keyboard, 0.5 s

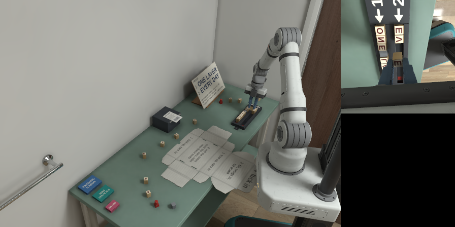R 475 1045 1503, -8 99 -14, 84 0 -54, 17. Base. Camera 1123, 0 59 81, 100 -1 0

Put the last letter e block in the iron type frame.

> d7 f8 w5 e3 x17
